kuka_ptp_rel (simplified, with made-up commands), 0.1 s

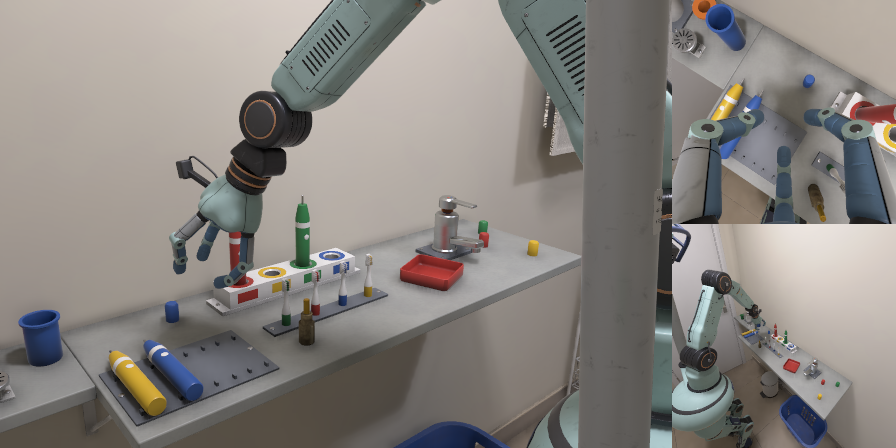R joints -27 20 109 7 15 109, 495 277 131, 39 29 -88, 7 -96 -28, 53, tips 0 -34 146, 30 17 147, -30 17 147. Torso joints 277. Base. Camera -253 635 466, 73 -60 -31, -63 -78 1

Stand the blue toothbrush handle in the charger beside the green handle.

PTP_REL {A1 -0.47, A2 2.21, A3 -4.38, A4 0.21, A5 6.51, A6 0.86}
GRIP(52.6)
